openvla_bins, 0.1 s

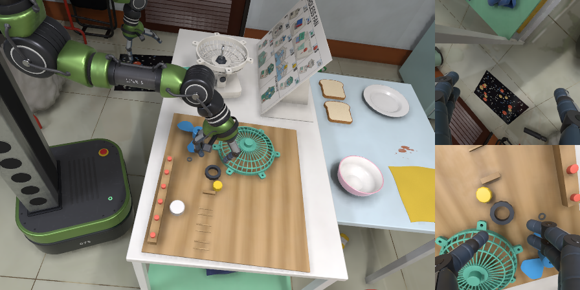R -8 26 867, -14 60 79, -93 -35 11, 52, tips 0 -35 146, 12 34 146, -12 35 146. L -323 -427 1377, 21 41 89, -80 59 -8, 126, tips 0 75 145, 12 -74 147, -12 -74 147. Base. Camera 1578, 11 -61 -79

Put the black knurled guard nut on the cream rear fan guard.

127 132 131 128 128 128 106 128 128 128 128 128 128 128 128 128 128 128 128 128 128 128 255 128 128 128 128 128 128 128 128 128 128 128 128
